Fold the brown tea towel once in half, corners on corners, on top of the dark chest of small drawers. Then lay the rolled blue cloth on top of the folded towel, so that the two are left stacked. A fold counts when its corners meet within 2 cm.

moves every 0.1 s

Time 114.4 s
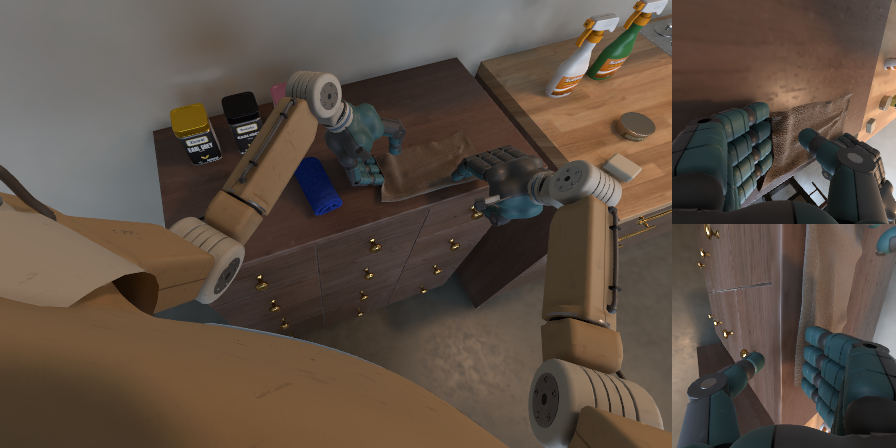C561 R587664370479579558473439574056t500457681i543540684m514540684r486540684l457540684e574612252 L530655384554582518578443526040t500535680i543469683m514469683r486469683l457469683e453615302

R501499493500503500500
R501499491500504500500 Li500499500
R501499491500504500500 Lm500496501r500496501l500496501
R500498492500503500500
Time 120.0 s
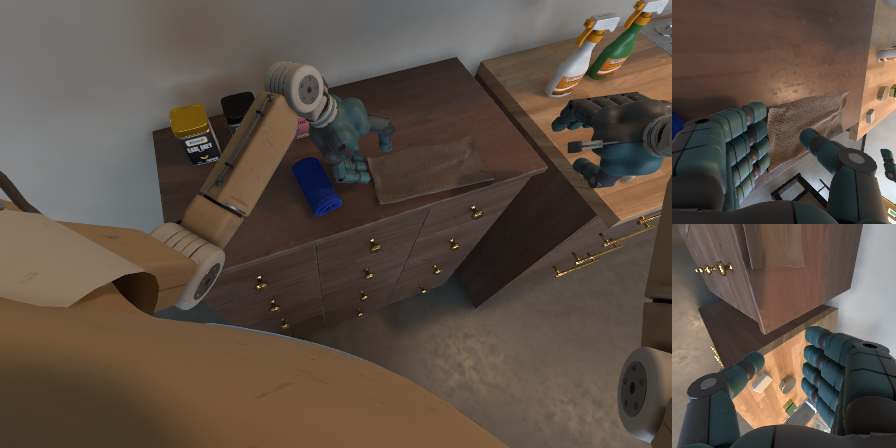C561 R627629371508577564489437577056t500457681i543540684m514540684r486540684l457540684e596604253 L523647381555582519581443515050t500539680i543463684m514463684r486463684l457463684e445616299

L499473491517523505500t500519500i500482500m500482500r500482500l500482500
L497471490519526507500t500521500i500481500m500481500r500481500l500481500
L495472489520528508500t500517500i500486500m500486500r500486500l500486500
L493475489520528509500
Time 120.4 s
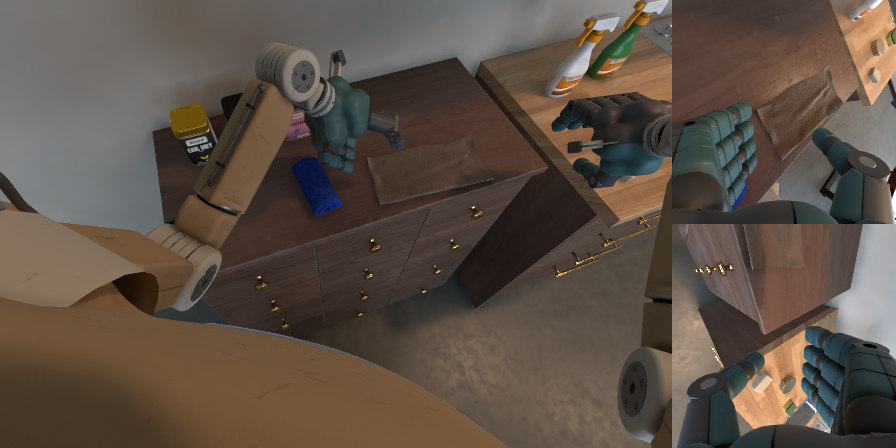C561 R627629371508577564489437577056t500457681i543540684m514540684r486540684l457540684e596604253 L521636377554581522582453468090t500558681i543442684m514442684r486442684l457442684e444616299

L491478489521528510500
L488481489522528511500
L486484489522527511500
R499498498 L485486488522526512500t500501500
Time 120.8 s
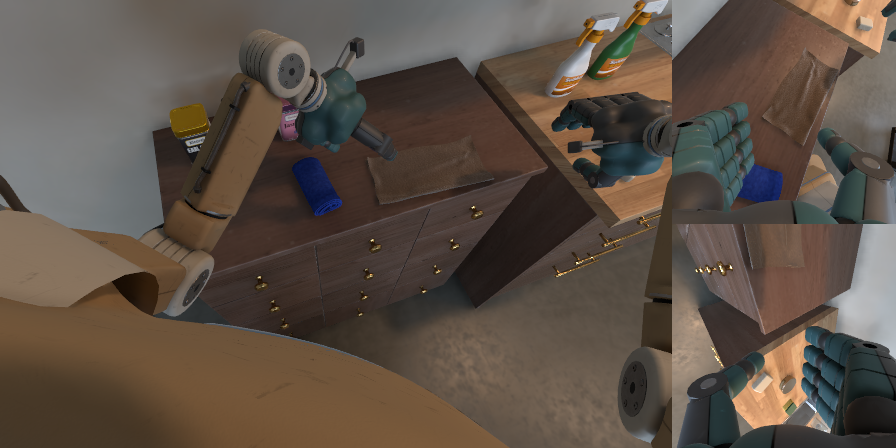C561 R627629371508577564489437577056t500457681i543540684m514540684r486540684l457540684e596604253 L516628372551581527565484425099t500564680i543439684m514439684r486439684l457439684e441617297

L484488489522526512500
L483490489521526513500
L482491490521527514500
L481493491520527515500
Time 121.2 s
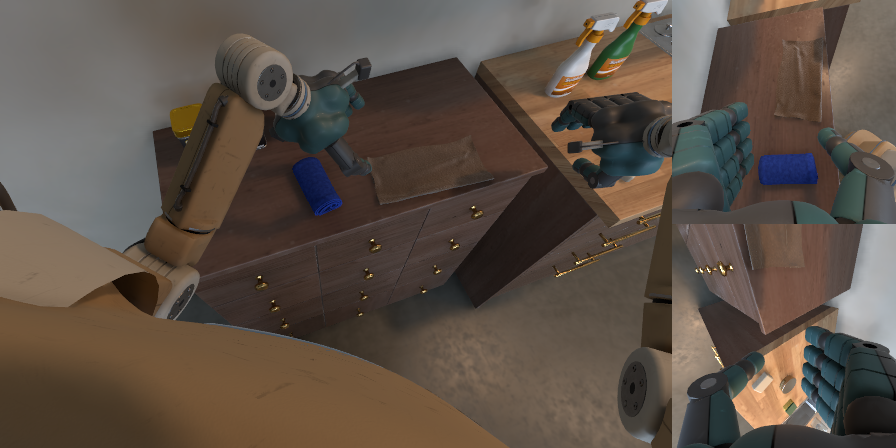C561 R627629371508577564489437577056t500457681i543540684m514540684r486540684l457540684e596604254 L509623368548580535529523407099t500564680i543439684m514439684r486439684l457439684e436618292

L481494492519526516500
L481495492518526517500
L481496492518526517500
L482499493518526518500
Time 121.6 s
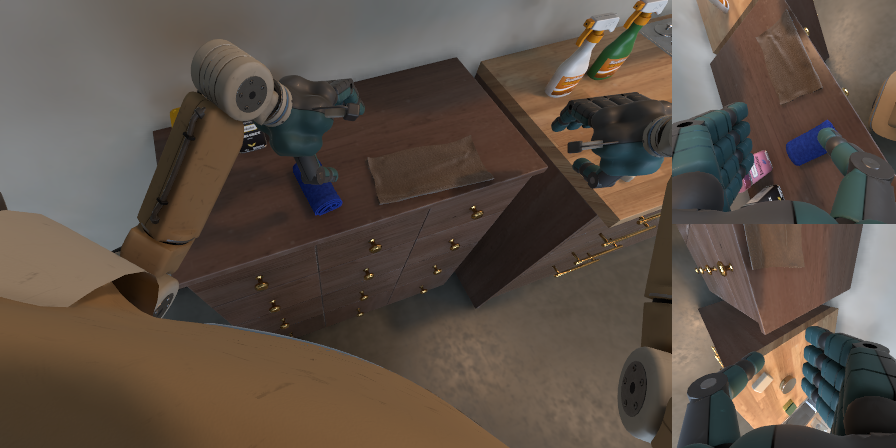C561 R627629371508577564489437577056t500457681i543540684m514540684r486540684l457540684e596604254 L501622366543581540484551415099t500564680i543439684m514439684r486439684l457439684e429617288

L482502494517526519500
L484506494516526519500
L485511495516526519500
L489516496514523517500
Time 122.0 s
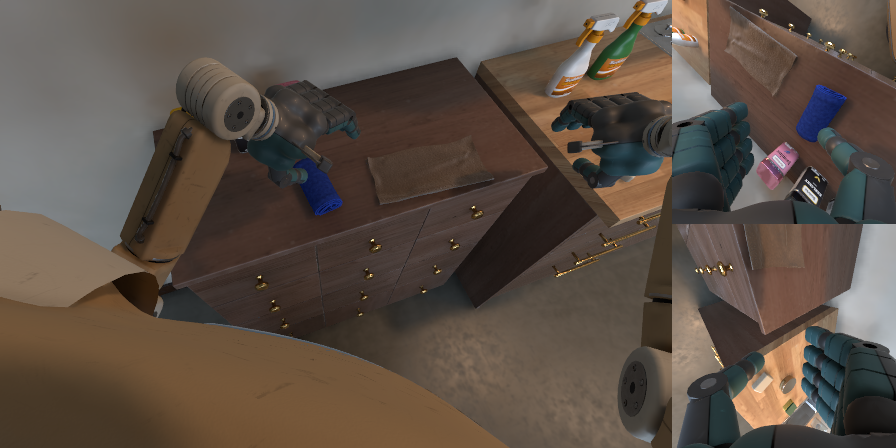C561 R627629371508577564489437577056t500457681i543540684m514540684r486540684l457540684e596604254 L495624364538581545445559441099t500564680i543439684m514439684r486439684l457439684e425618281

L492519496511519515500
L496519497508514512500
L498516498506510509500
L499509498503505505500
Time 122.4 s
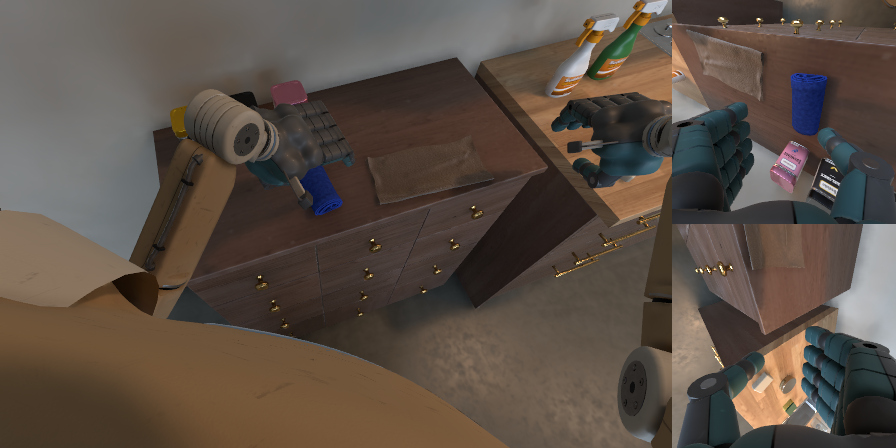C561 R627629372508577564489437577056t500457681i543540684m514540684r486540684l457540684e596604254 L492632363534581548421552468099t500564680i543439684m514439684r486439684l457439684e429621272

hold
L500499499500500500500
hold
L500499499t500498500i500502500m500502500r500502500l500502500
L500506500t500492500i500508500m500508500r500508500l500508500
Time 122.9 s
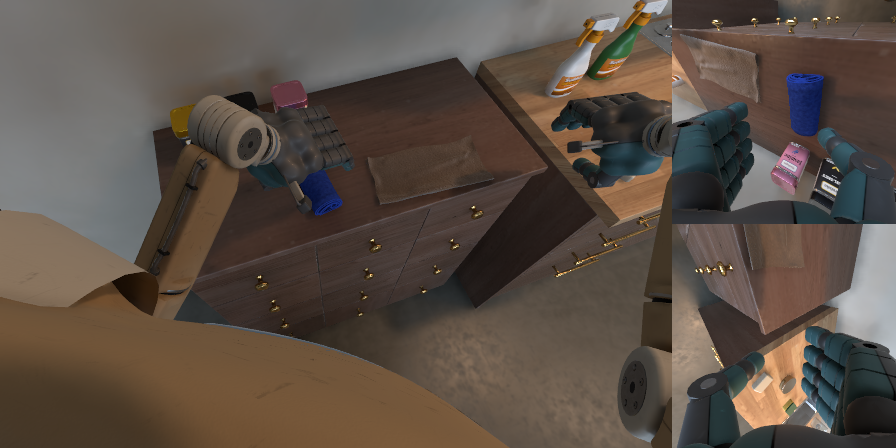C561 R627629372508577564489437577056t500457681i543540684m514540684r486540684l457540684e596604254 L491634363533581548419551471099t500564680i543439684m514439684r486439684l457439684e430621271

L501516501t500488500i500511500m500511500r500511500l500511500
L501524502t500488500i500511500m500511500r500511500l500511500
L501527503t500488500i500511500m500511500r500511500l500511500
L501527501t500488500i500512500m500512500r500512500l500512500
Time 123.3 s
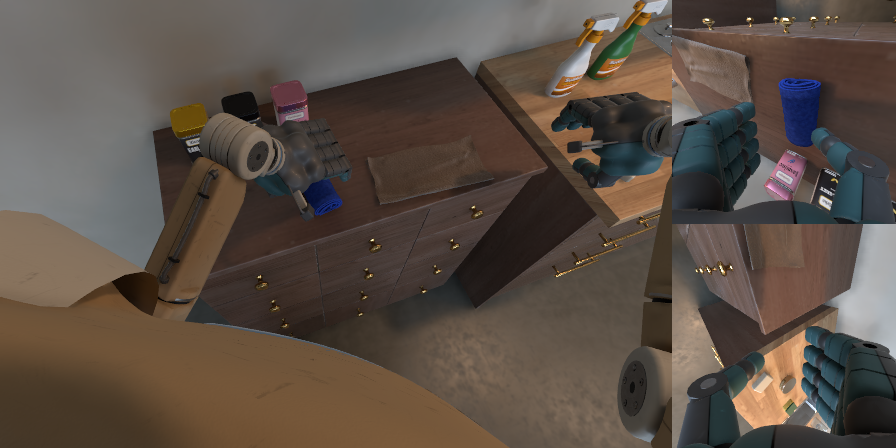C561 R627629372508577564489437577056t500457681i543540684m514540684r486540684l457540684e596604254 L492643365533581548419550471079t500555681i543450684m514450684r486450684l457450684e432622266

L500523500t500488500i500512500m500512500r500512500l500512500
L500516499t500488500i500513500m500513500r500513500l500513500
L500510498t500488500i500513500m500513500r500513500l500513500
L499505498t500488500i500513500m500513500r500513500l500513500
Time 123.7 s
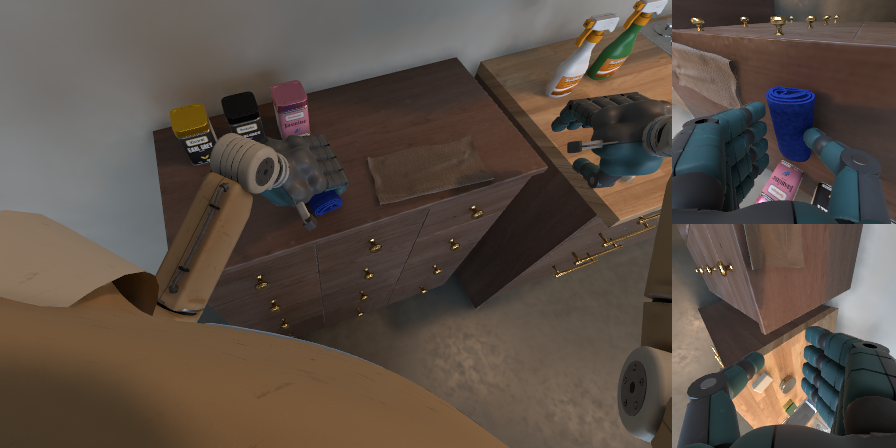C561 R627629372508577564489437577056t500457681i543540684m514540684r486540684l457540684e596604254 L492652365533581548419551471050t500541681i543466684m514466684r486466684l457466684e434622262

L499502499t500487500i500513500m500513500r500513500l500513500
Lt500487500i500513500m500513500r500513500l500513500
L500499500t500487500i500507500m500507500r500507500l500507500
L500500499t500487499i500507499m500507499r500507499l500507499
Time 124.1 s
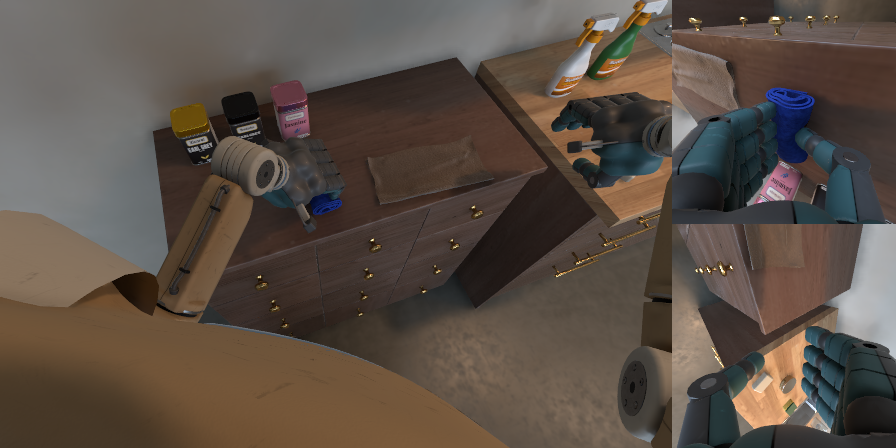C561 R627629372508577564489437577056t500457681i543540684m514540684r486540684l457540684e596604254 L492653365533581548419551471023t500529681i543480684m514480684r486480684l457480684e434622262

L500501499t500496499i500503499m500503499r500503499l500503499
Lt500493497i500506498m500506498r500506498l500506498
L499500499t500489495i500508498m500508498r500508498l500508498
L499501499t500487495i500508498m500508498r500508498l500508498
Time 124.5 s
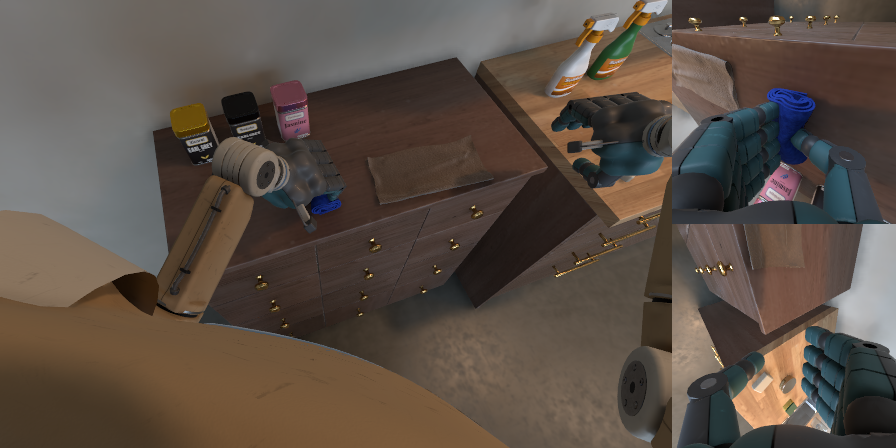C561 R627629372508577564489437577056t500457681i543540684m514540684r486540684l457540684e596604254 L492654365534581548419551471013t500523679i543484683m514484683r486484683l457484683e434622262

Lt500489496
L500501499
L500501499
L500502498
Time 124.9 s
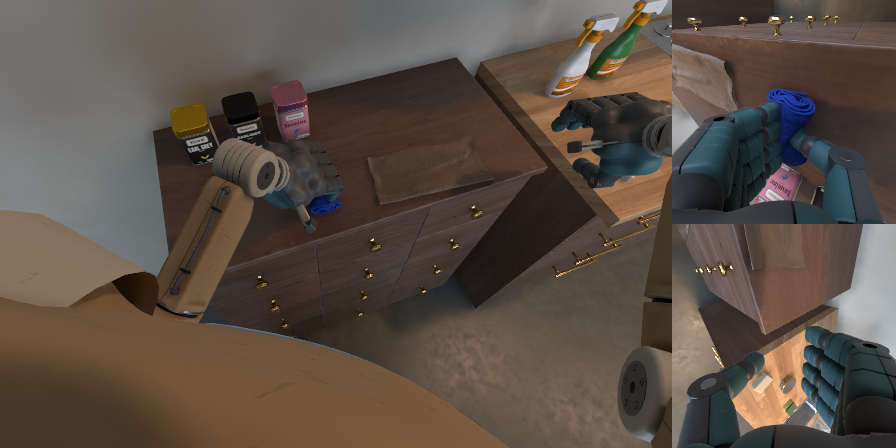C561 R627629372508577564489437577056t500457681i543540684m514540684r486540684l457540684e596604254 L492655365534581548419551471010t500522679i543486683m514486683r486486683l457486683e434622262

hold
L499502499
L499502499
L499503499
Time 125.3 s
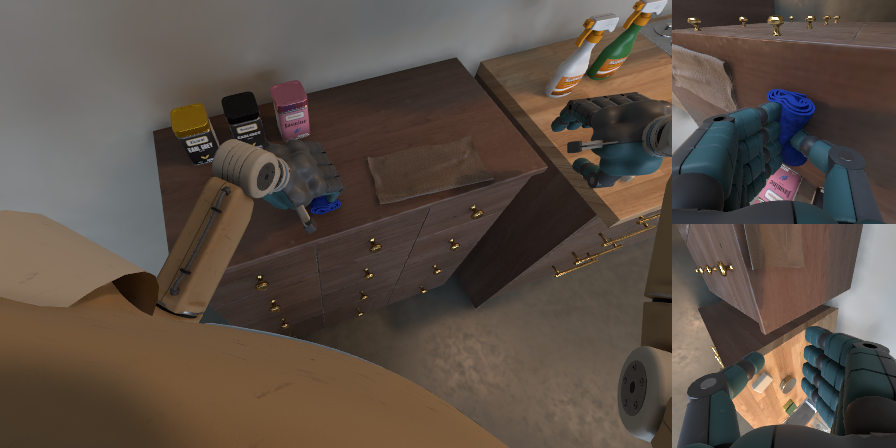C561 R627629372508577564489437577056t500457681i543540684m514540684r486540684l457540684e596604254 L492655365534581548419551471010t500522679i543486683m514486683r486486683l457486683e434622262

hold
L499503498
hold
hold
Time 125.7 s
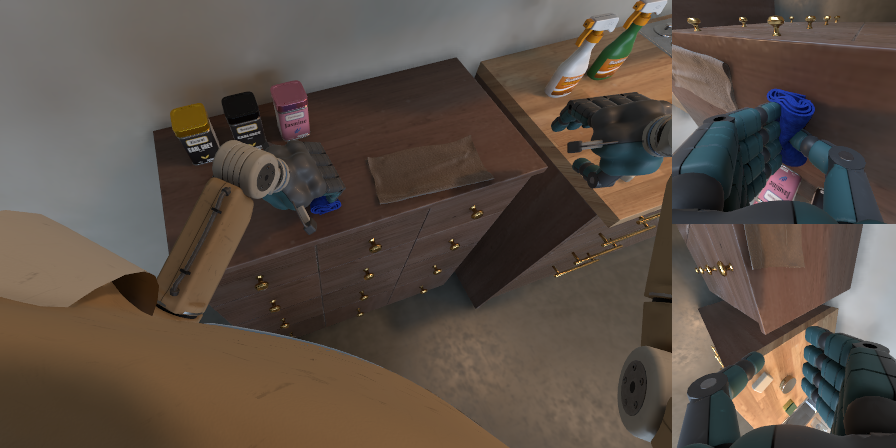C561 R627629372508577564489437577056t500457681i543540684m514540684r486540684l457540684e596604254 L492655365534581548419551471010t500522679i543486683m514486683r486486683l457486683e434622261

hold
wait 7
L500491499500501500500
L501479499
L503467501500503501500
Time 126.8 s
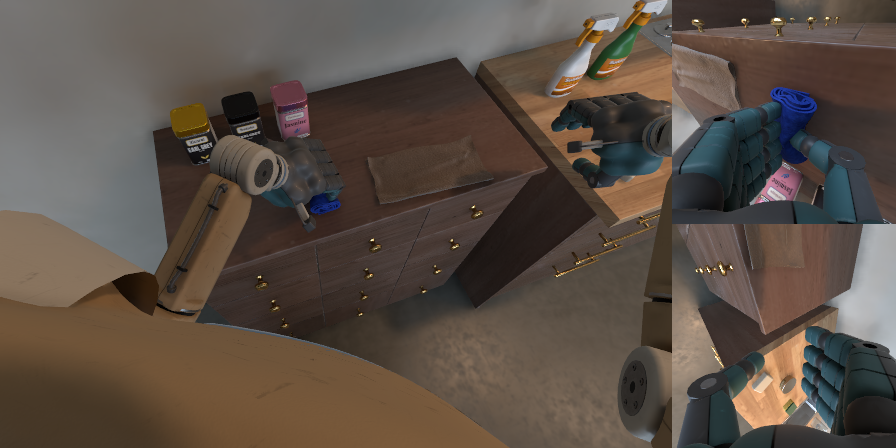C561 R627629372508577564489437577056t500457681i543540684m514540684r486540684l457540684e596604254 L493652365534581548419551472010t500522679i543486683m514486683r486486683l457486683e433622263

L505460502500506501500
L507462502500507500500
L507468503500507500500
L507475502500507500500
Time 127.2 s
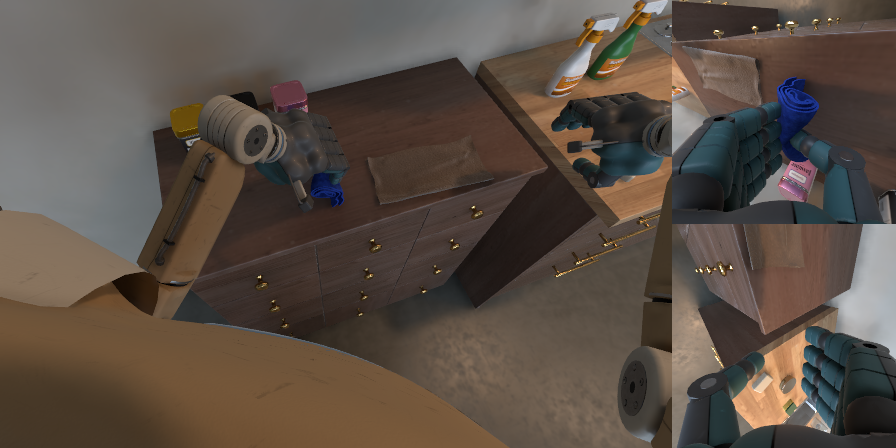C561 R627629372508577564489437577056t500457681i543540684m514540684r486540684l457540684e596604254 L495637366538581544416551479010t500522679i543486683m514486683r486486683l457486683e430621275

L505482501500506500500
L502490500
hold
hold
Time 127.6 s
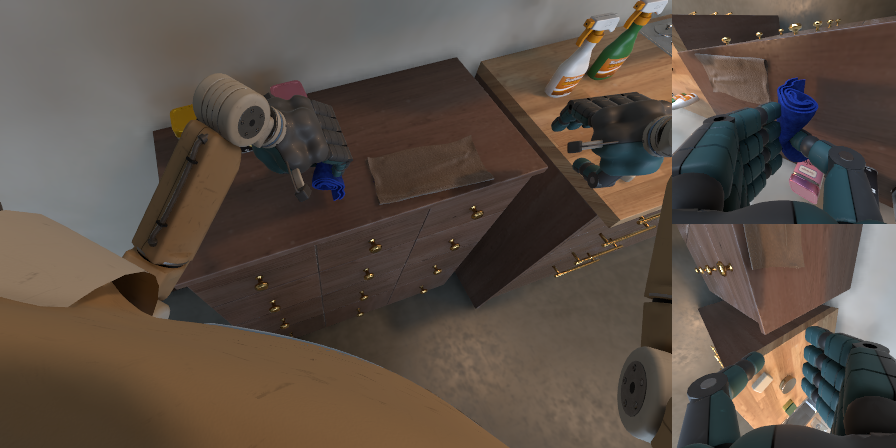C561 R627629371508577564489437577056t500457681i543540684m514540684r486540684l457540684e596604254 L497632367540581542415550484010t500522679i543486683m514486683r486486683l457486683e428619280

L500499499
hold
hold
hold
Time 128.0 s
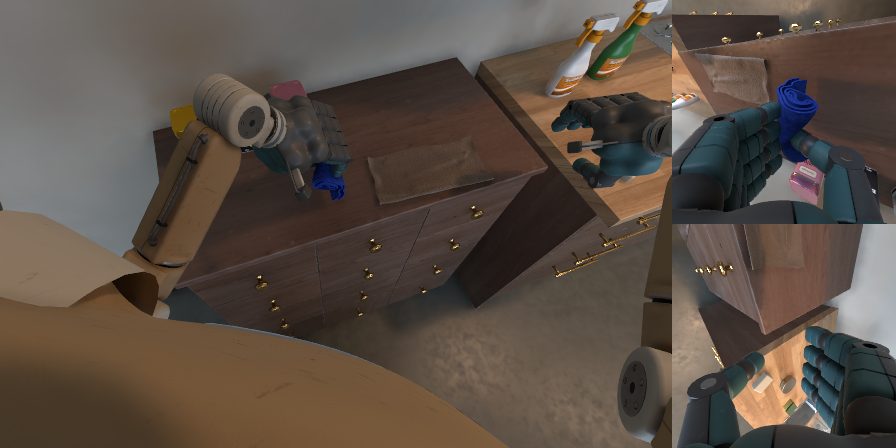C561 R627629371508577564489437577056t500457681i543540684m514540684r486540684l457540684e596604254 L497633367540581542415551484010t500522679i543486683m514486683r486486683l457486683e428619280

hold
hold
hold
hold
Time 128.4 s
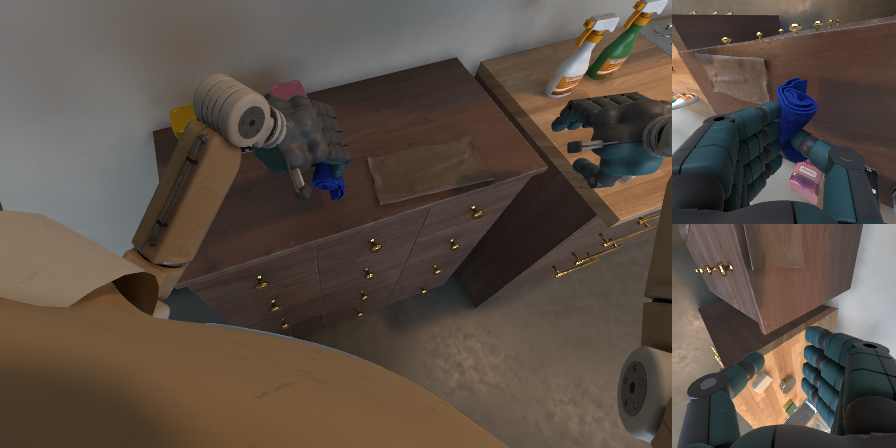C561 R627629371508577564489437577056t500457681i543540684m514540684r486540684l457540684e596604254 L497633367540581542415551484010t500522679i543486683m514486683r486486683l457486683e428619280

hold
L509497503501507500500
L519495508500514500500
L528494513500519500500
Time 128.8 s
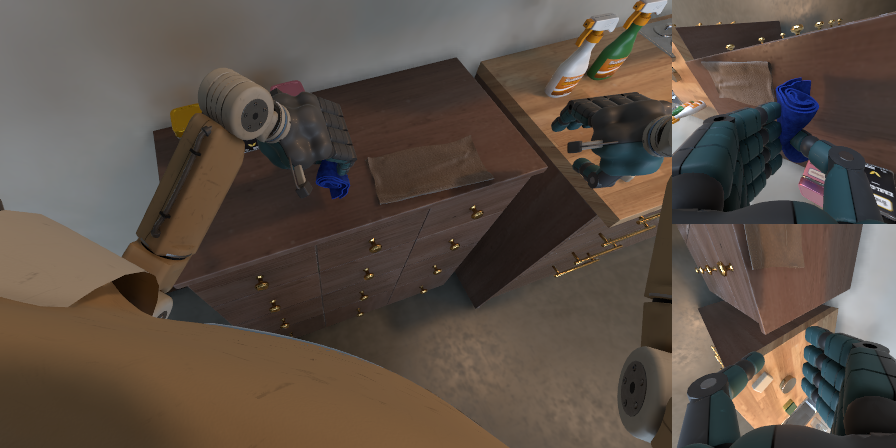C561 R627629372508577564489437577056t500457681i543540684m514540684r486540684l457540684e596604254 L501632369544581538414551492010t500522679i543486683m514486683r486486683l457486683e429618285

L533494515500523500500
L536494516500525500500
L536494516500526500500
L536495516500526500500
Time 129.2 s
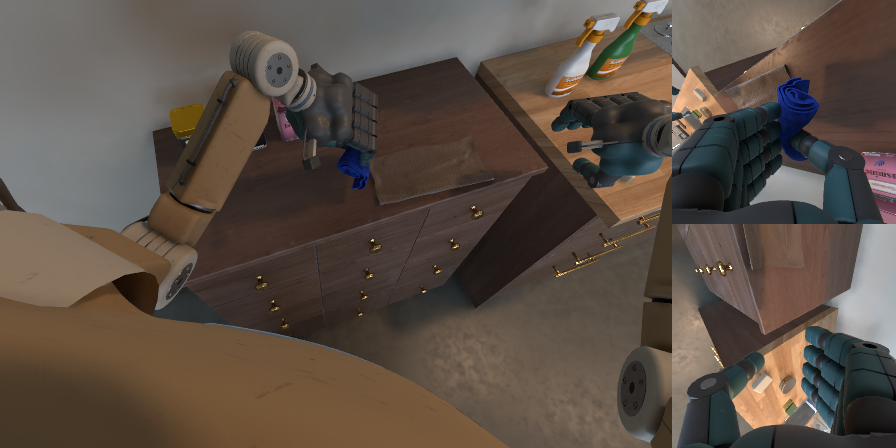C561 R627629371508577564489437577056t500457681i543540684m514540684r486540684l457540684e596604253 L516631375555581520417550523009t500521679i543486683m514486683r486486683l457486683e437614301

L537497516500526499500
L538498517500525499500
L538500518500525500500
L538503519500524500500
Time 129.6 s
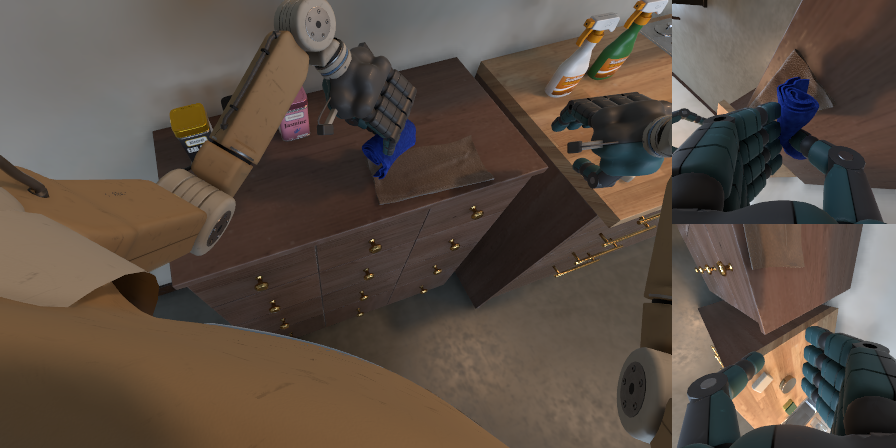C561 R627629371508576564489437577056t500457681i543540684m514540684r486540684l457540684e596604253 L533631383559581497432551553009t500521679i543486683m514486683r486486683l457486683e452605318

L536506519500522500500
L531507515501519500500
L525508511501515500500
L522509508501512500500
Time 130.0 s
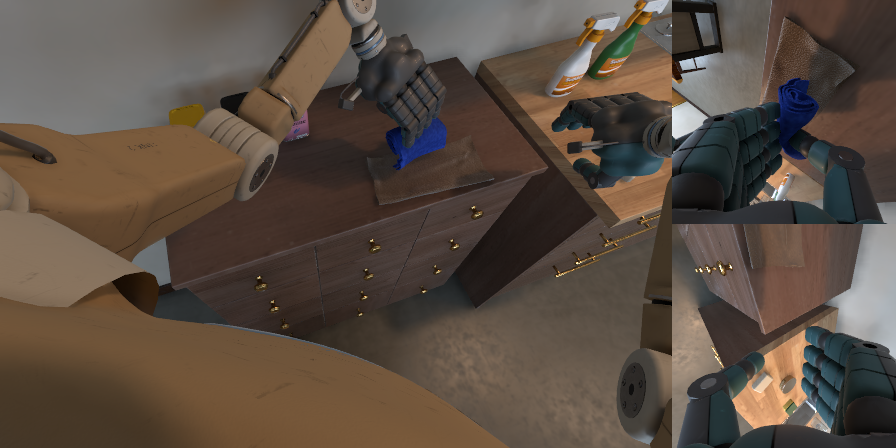C561 R627629371508577564489437577056t500457681i543540684m514540684r486540684l457540684e595604252 L546634389556581481449552569009t500521678i543486683m514486683r486486683l457486683e468590331

L520509507501511500500
L519511501501510500500t500491497
L517514495501507500500
L514516490501505501500
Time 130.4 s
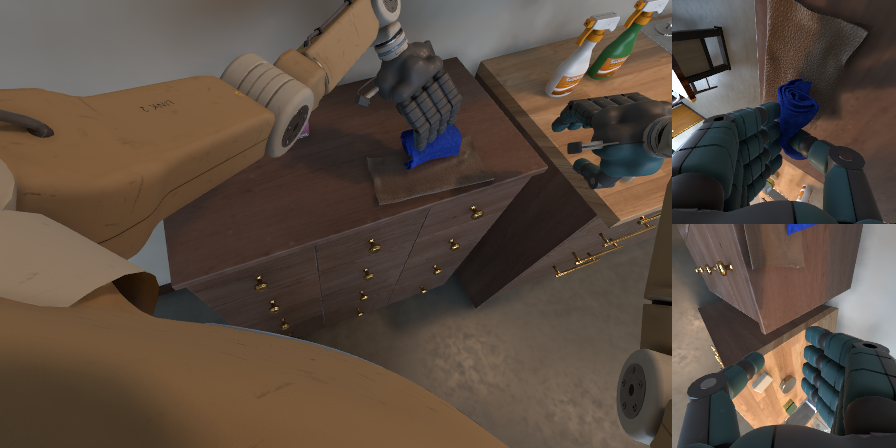C561 R627629371508577564489437577056t500457681i543540684m514540684r486540684l457540684e595604252 L555640391552580471462552576009t500520678i543486683m514486683r486486683l457486683e480576337

L510517485
L507516481
L504515481
R498498499 L504510483501500499500
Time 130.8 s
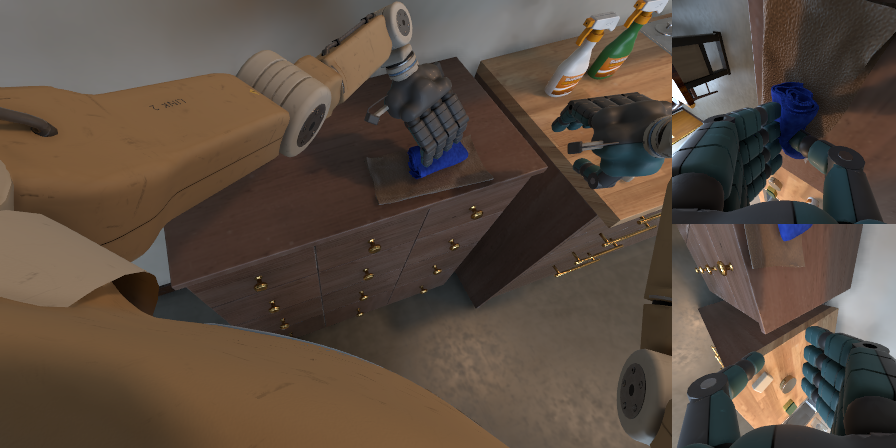C561 R626629371508577564489437577056t500457681i543540684m514540684r486540684l457540684e595604252 L561649386551581470464551578009t500520678i543486683m514486683r486486683l457486683e485576335

L502508486
L500506488
L499501492
hold
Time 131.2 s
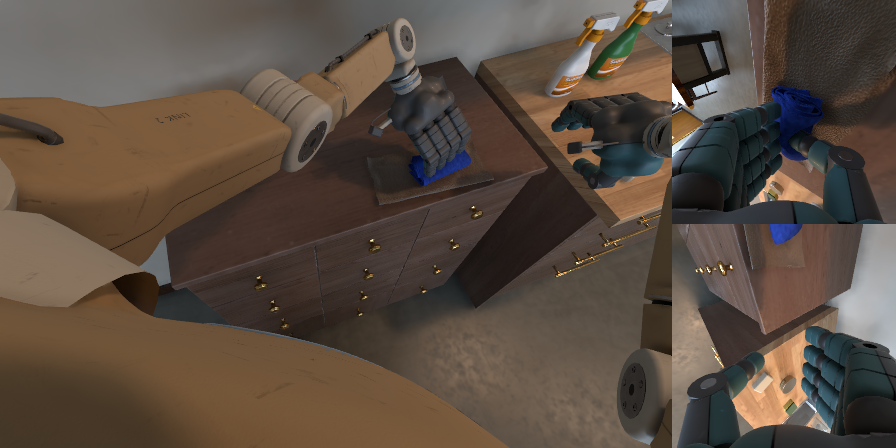C561 R627629371508577564489437577056t500457681i543540684m514540684r486540684l457540684e595604253 L563653383551581471464551578009t500520678i543486683m514486683r486486683l457486683e485579333

hold
L497495495
L497494495t500499499i500497500m500497500r500497500l500497500
L497494495t500519503i500479502m500479502r500479502l500479502
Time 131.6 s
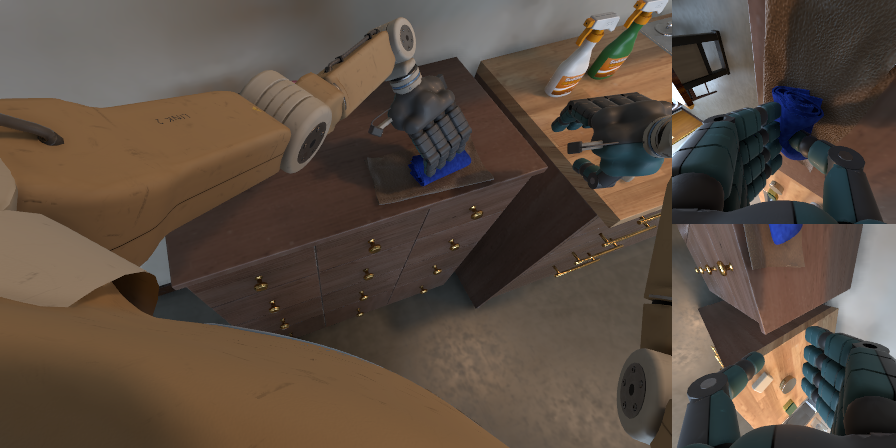C561 R627629371508577564489437577056t500457681i543540684m514540684r486540684l457540684e595604253 L563652383551581471464551578009t500520678i543485683m514485683r486485683l457485683e485580333

L498494495t500536503i500470502m500470502r500470502l500470502
L498494495t500538501i500465500m500464500r500465500l500465500
L498494495i500475499m500474499r500475499l500475499
L497494495t500516498i500484498r500484498l500484498
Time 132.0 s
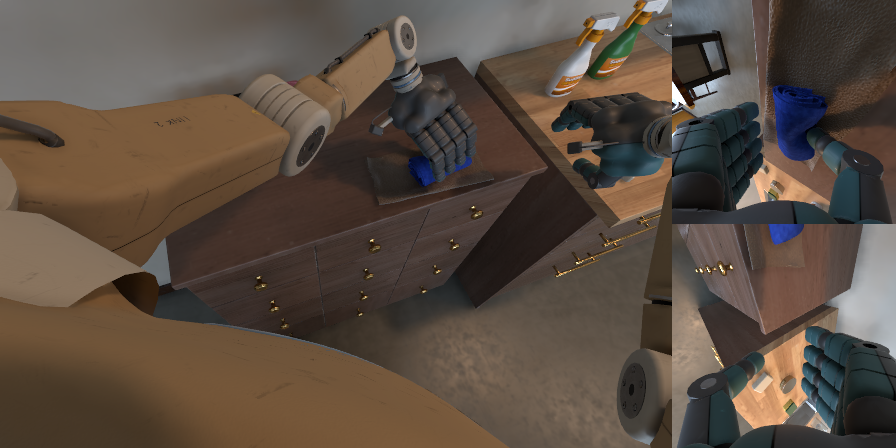C561 R627629371508577564489437577056t500457681i543540684m514540684r486540684l457540684e595604253 L563651383551581471464551578075t500552681i543450685m514450685r486450685l457450685e484581332

L497493495t500508499i500493499m500493499r500493499l500493499
L497494495
L498494496
L498495496
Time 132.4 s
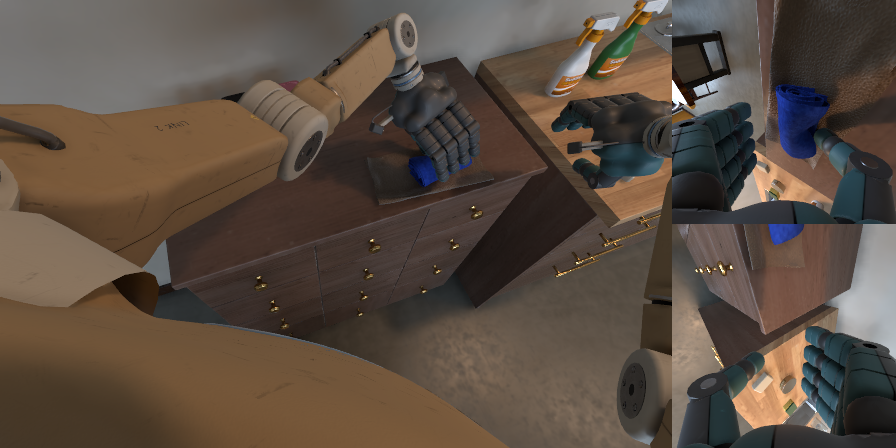C561 R627629371508577564489437577056t500457681i543540684m514540684r486540684l457540684e595604253 L563650382551581471464551578089t500559680i543444684m514444684r486444684l457444684e484582332

L498494496
L498494495
L498494496
L498494496
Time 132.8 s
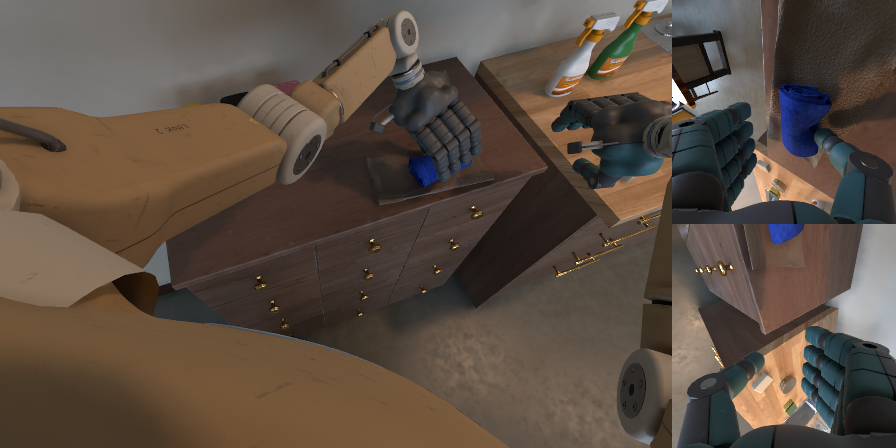C561 R627629371508577564489437577056t500457681i543540684m514540684r486540684l457540684e595604253 L563648382551581471464551578089t500559680i543444684m514444684r486444684l457444684e483583331

L498493496
L498491497
L498486497
L498477498
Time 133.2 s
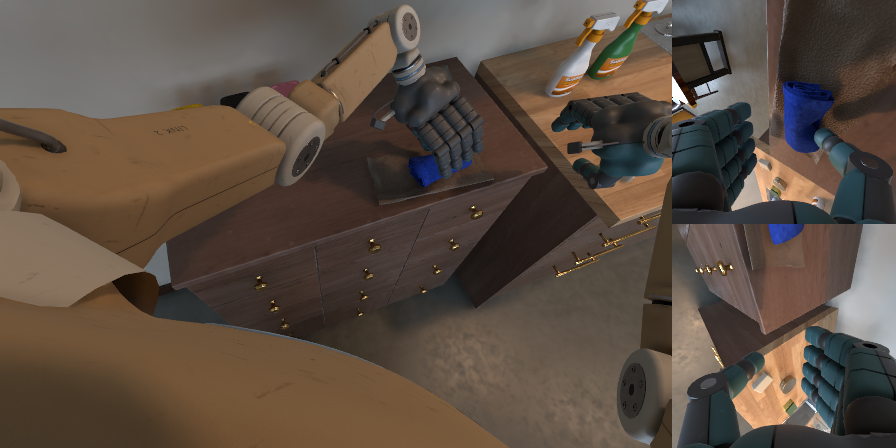C561 R627629371508577564489437577056t500457681i543540684m514540684r486540684l457540684e595604253 L563645381551581471464551578090t500559680i543444684m514444684r486444684l457444684e482584331

L497469498
L494460498500499500500
L488455497
L475463491500497499500
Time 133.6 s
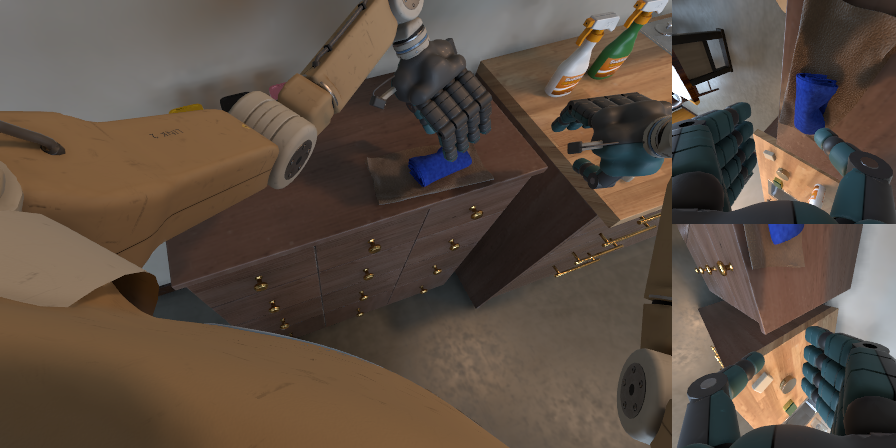C561 R627629371508577564489437577056t500457681i543540684m514540684r486540684l457540684e595604253 L560629381551581472463550578090t500559680i543444684m514444684r486444684l457444684e479586331

L462476484499494499500
L454485479499492499500
L452486478499492498500
L453489478498492498500
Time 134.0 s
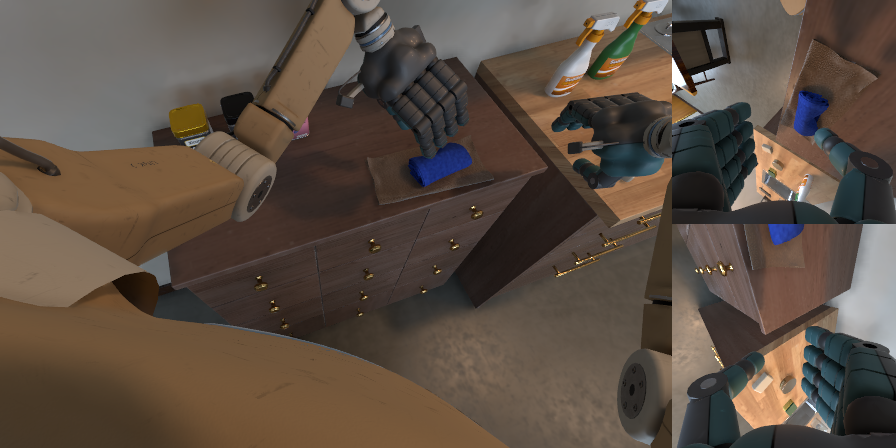C561 R627629371508577564489437577056t500457681i543540684m514540684r486540684l457540684e595604253 L543621374555580479455550574090t500559680i543444684m514444684r486444684l457444684e463599324

L453491479498492499500
L453492478499492499500
L453492478499492499500
L452492478499492499500
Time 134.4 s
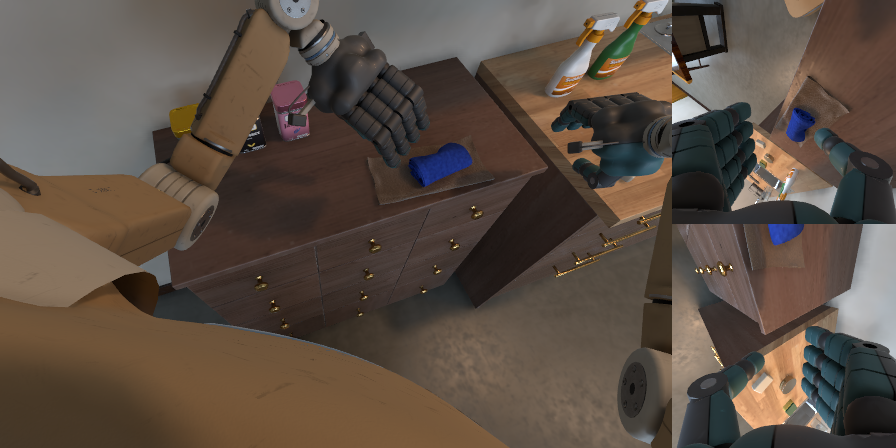C561 R627629371508577564489437577056t500457681i543540684m514540684r486540684l457540684e596604253 L523617365559580486446552567090t500559680i543444684m514444684r486444684l457444684e440605317

L452492478499492499500
L457493480499493499500
L464494483499494499500
L474496487499496499500
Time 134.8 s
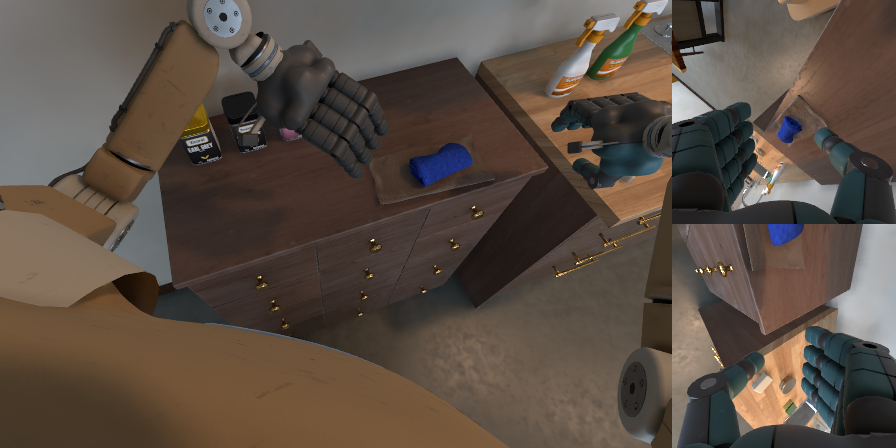C561 R627629371508577564489437577056t500457681i543540684m514540684r486540684l457540684e596604253 L505615357561579492440553560090t500559680i543444684m514444684r486444684l457444684e414602310

L481497490499497499500
L490497494
hold
hold
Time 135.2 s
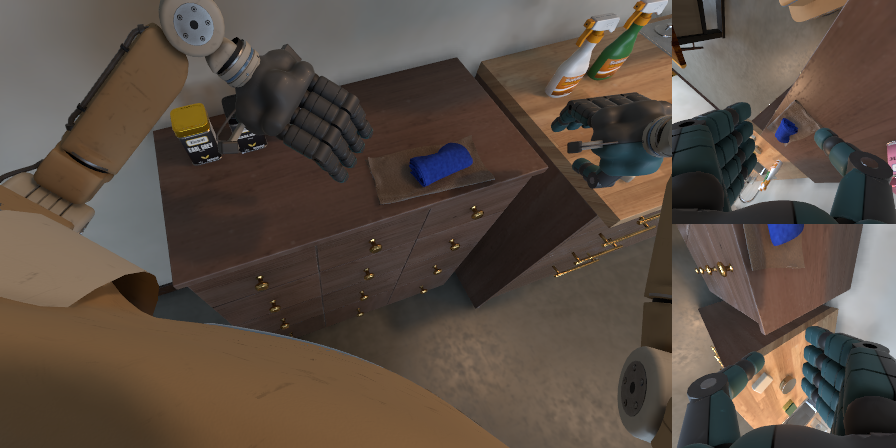C561 R627629371508577564489437577056t500457681i543540684m514540684r486540684l457540684e596604254 L500614355562578493439554558090t500559680i543444684m514444684r486444684l457444684e405598308

hold
hold
hold
hold
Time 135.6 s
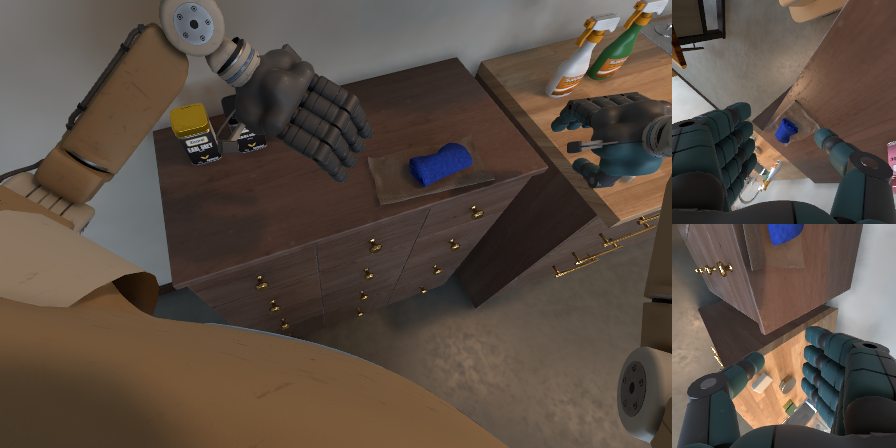C561 R627629371508577564489437577056t500457681i543540684m514540684r486540684l457540684e596604253 L500614355562578493439554558090t500559680i543444684m514444684r486444684l457444684e405597308

hold
hold
hold
hold
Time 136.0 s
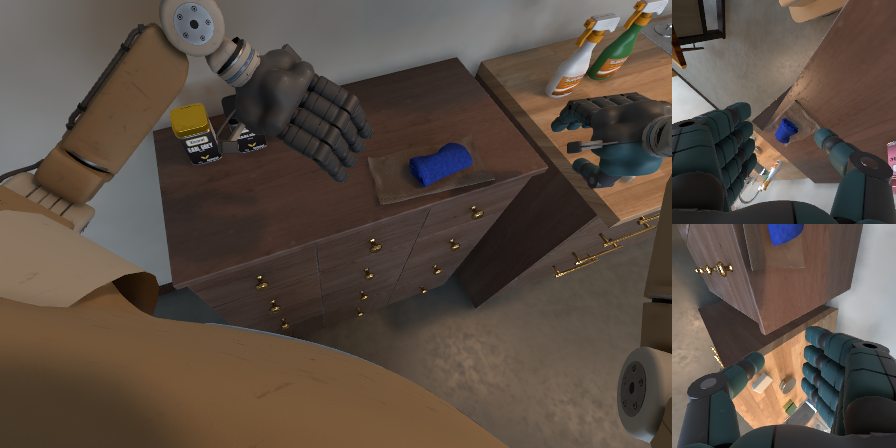C561 R627629371508577564489437577056t500457681i543540684m514540684r486540684l457540684e596604253 L500614355562578493439554558090t500559680i543444684m514444684r486444684l457444684e405597308

hold
hold
hold
hold
